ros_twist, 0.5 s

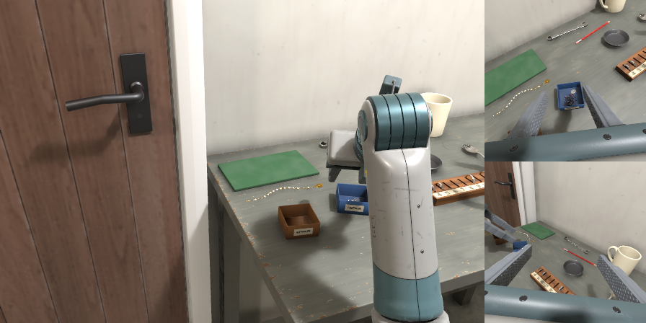R 638 -214 189, 63 70 -33, 74 -68 -4, 128. L 627 103 82, 66 -22 -72, -31 -95 0, 69. Camera 41 426 475, 85 -17 -50, -18 -98 2

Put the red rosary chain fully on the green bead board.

right_twist: {linear: {x: 0.000, y: 0.000, z: 0.000}, angular: {x: 0.00, y: 0.00, z: 0.00}}
right_gripper: {position: 0.128}
left_twist: {linear: {x: 0.015, y: -0.016, z: -0.044}, angular: {x: 0.00, y: 0.00, z: -0.01}}
left_gripper: {position: 0.034}
